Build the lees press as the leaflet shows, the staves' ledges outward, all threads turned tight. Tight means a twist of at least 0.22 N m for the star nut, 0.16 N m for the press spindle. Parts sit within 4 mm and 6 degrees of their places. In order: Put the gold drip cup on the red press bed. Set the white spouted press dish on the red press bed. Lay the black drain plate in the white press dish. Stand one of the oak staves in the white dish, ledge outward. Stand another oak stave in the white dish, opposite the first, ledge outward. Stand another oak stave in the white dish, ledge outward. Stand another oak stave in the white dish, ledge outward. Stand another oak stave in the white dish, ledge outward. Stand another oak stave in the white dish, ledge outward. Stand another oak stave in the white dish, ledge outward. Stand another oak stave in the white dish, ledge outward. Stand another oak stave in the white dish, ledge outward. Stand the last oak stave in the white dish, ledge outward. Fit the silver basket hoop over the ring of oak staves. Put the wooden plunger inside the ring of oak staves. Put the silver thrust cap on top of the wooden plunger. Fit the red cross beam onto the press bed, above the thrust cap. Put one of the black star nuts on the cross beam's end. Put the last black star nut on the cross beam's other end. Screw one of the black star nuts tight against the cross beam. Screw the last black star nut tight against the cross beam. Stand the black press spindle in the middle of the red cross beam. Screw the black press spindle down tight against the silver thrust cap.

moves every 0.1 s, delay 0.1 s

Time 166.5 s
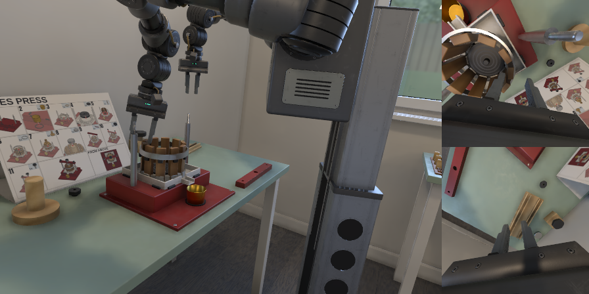C515 R471530557500600500405500470025e514441595 L443560468484599496404484476043e450459420

hold
hold
hold
hold
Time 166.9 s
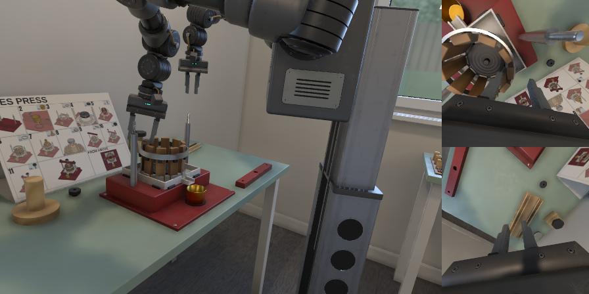C515 R471530557500600500405500470025e514441595 L443560468484599496404484476054e450459420

L500496499
L500489499
L497485497
L492486493500500499500
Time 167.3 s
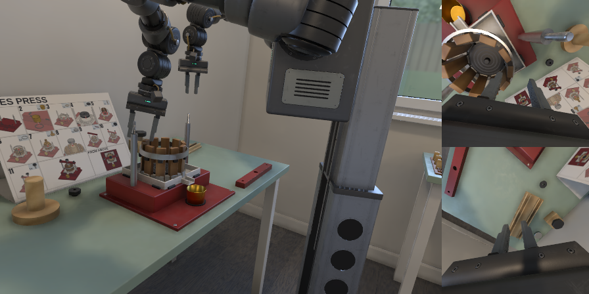C515 R471530557500600500405500470025e514441595 L443557468484599496404484476054e450457419

L487489489500500498500
L483494486500500498500
L482497484500499498500
L481498484
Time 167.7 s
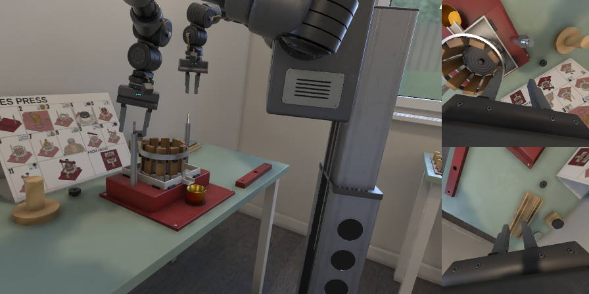C515 R471530557500600500405500470025e514441595 L437553463486599496404486476054e449454414

L482498485501500499500
L482499484501500498500
L476501480
L468503473500500498500
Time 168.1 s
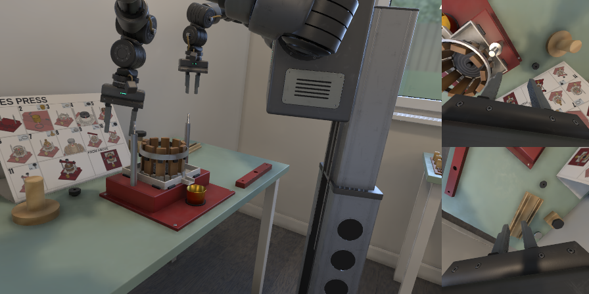C515 R471530557500600500405500470025e514441595 L429552456489599497404489475054e448454406

L461507467501499497500
L455512462501499496500
L452518460501499496500
L453522461501499496500
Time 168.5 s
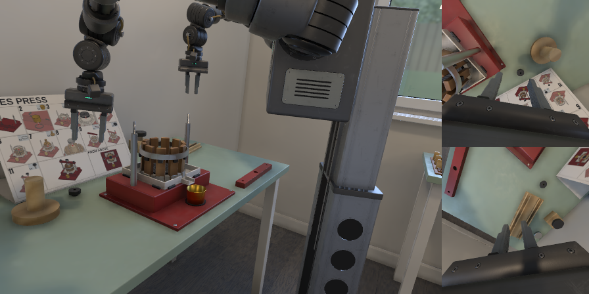C515 R471530557500600500405500470025e514441595 L415555443493600498404493474054e445457397

L457524464501500497500e495531493
L460523467501500498500e497536500
Re500500500 L469519474500499498500e499532507
L480514483500499499500
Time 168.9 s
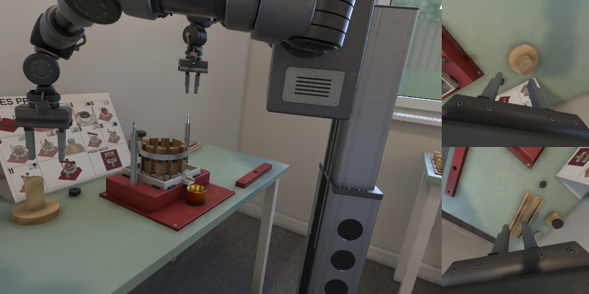C515 R470530557500600500405500470025e514440595 L394566425499600500404499473054e443470394

L490508491
L495500497500500500500
hold
hold
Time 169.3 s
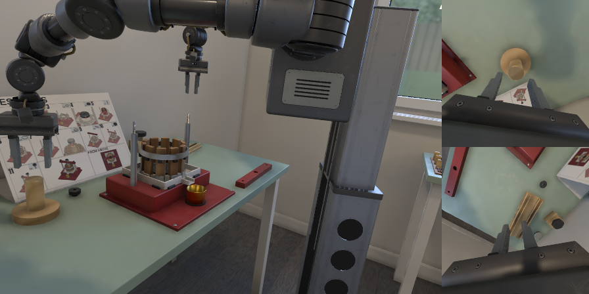C515 R471530557500600500405500470025e514441595 L390568422500600500404500473054e444476397

hold
hold
L500500500
hold
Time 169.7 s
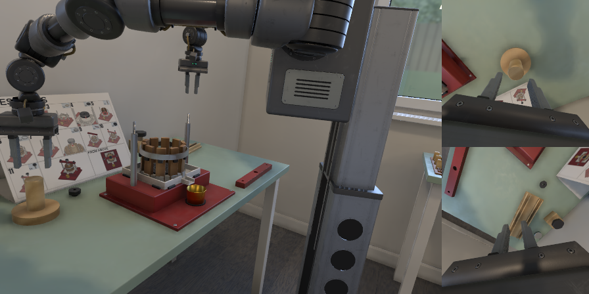C515 R471530557500600500405500470025e514441595 L390569422500600500404500473054e444476397

hold
L500507500
L500514500
L500522499e502521505
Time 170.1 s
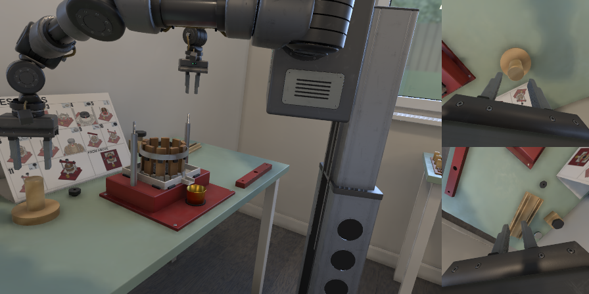C515 R471530557500600500405500470025e514441595 L390569422500600500404500473054e444477398

L499526499500500501500e501524506
L500524500
L500517500
L500509500
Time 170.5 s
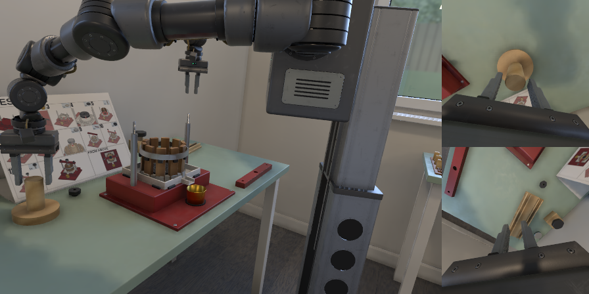C515 R471530557500600500405500470025e514440595 L390580422500600500404500473054e444485400

hold
hold
hold
hold
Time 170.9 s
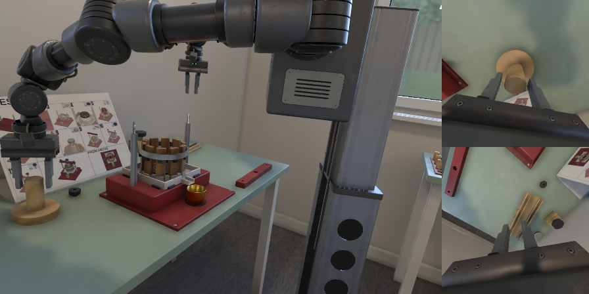C515 R471530557500600500405500470025e514440595 L390582422499600500404499473054e445487401

L500499500500500500460
L500499500500500500460
L500500500500500500460
L500500500500500500461
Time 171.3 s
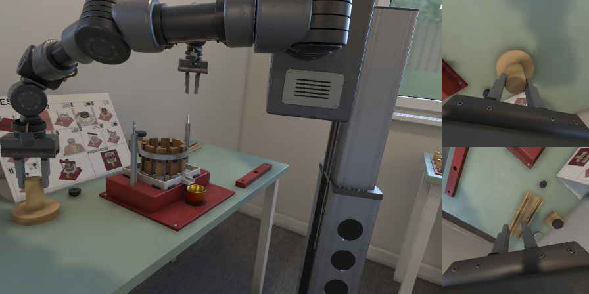C515 R471530557500600500405500470025e514440595 L390582422499600500404499473039e445487401

hold
hold
L501496500
L501490501
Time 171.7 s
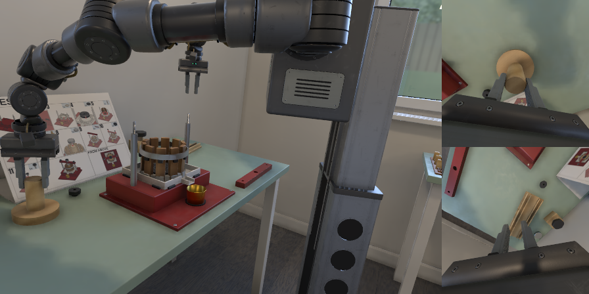C515 R471530557500600500405500470025e514440595 L390582422499600500404499473039e445487401

L503480505
L510472512
L514467518
L517467523
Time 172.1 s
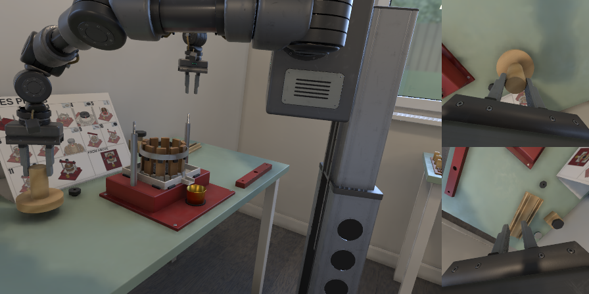C515 R470530557500600500405500470025e514440595 L393573425499600500404499473039e444481398

L519466526
L522465529500501499500
L524460533
L527457536
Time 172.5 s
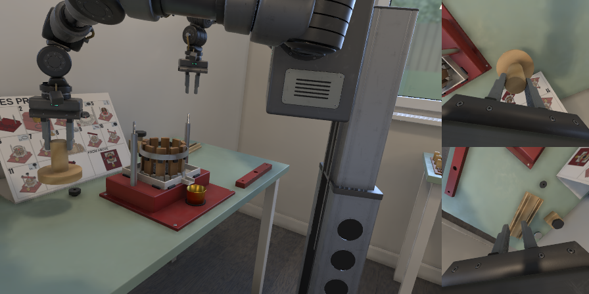C515 R470530557500600500405500470025e514440595 L401558437500600500404500473039e444469398

L530456537e508464515
L533456538e511460519
L538462536500501500500e512464517
L546469533e511470513
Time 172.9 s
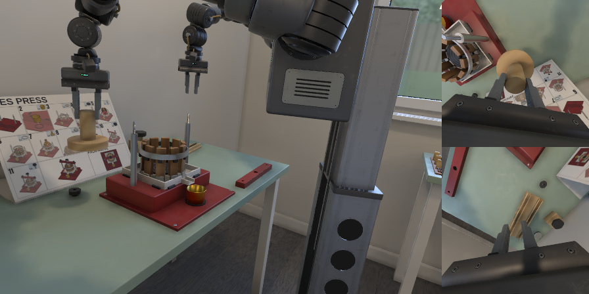C515 R471530557500600500405500470025e514440595 L411542451500600500404500473039e447455404

L552480527e510475509
L556489522e508482507
L553496516
L543498512500501499500
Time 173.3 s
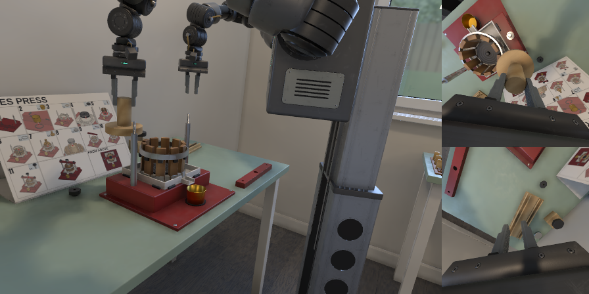C515 R471530557500600500405500470025e514440595 L435533465499600500403499474039e451444408

L532500509
L526501508
L523501506
L523501506
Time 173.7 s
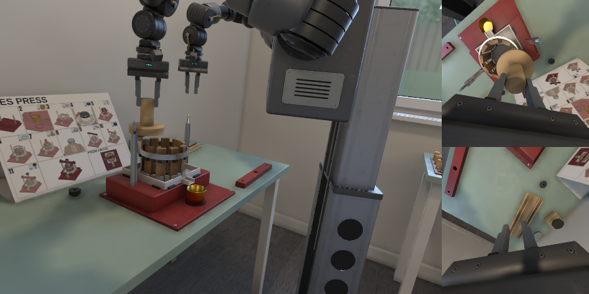C515 R471530557500600500405500470025e514440595 L449533469500600500403500475039e452443411

L523503506
L522505506
L517508504
L510511502
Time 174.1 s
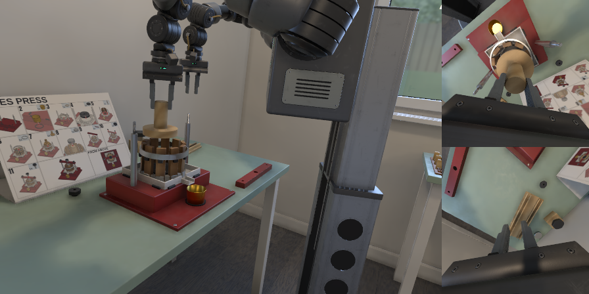C515 R471530557500600500405500470025e514440595 L458535472500600500403500475039e453444415

L504510501
hold
hold
hold
